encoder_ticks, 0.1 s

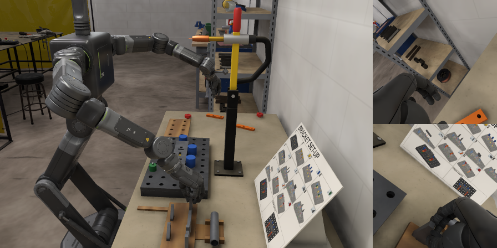R joints 84 71 -121 88 56 -21 47, 476 -456 23, 0 0 -100, 100 -1 0, 5, tips 15 38 124, 24 58 125, 6 58 125, -10 40 64, -21 39 57. L joints 87 48 -109 69 56 -73 101, 573 469 104, 0 2 -100, -38 -92 -2, 36, tips 15 -21 124, 24 -72 126, 6 -72 125, -10 -40 66, -21 -39 60. Torso joints 380. Base. Camera 519 -1345 670, -6 92 -39, 100 7 0
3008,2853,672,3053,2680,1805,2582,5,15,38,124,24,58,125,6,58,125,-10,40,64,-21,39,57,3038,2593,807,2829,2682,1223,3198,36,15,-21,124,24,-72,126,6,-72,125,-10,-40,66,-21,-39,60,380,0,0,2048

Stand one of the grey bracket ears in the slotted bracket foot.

3068,2881,668,3104,2749,1764,2489,0,17,55,118,22,51,123,6,50,122,-10,40,61,-20,39,55,3038,2595,807,2831,2682,1223,3198,36,15,-21,125,24,-72,126,6,-72,126,-10,-40,66,-21,-39,60,380,0,0,2048
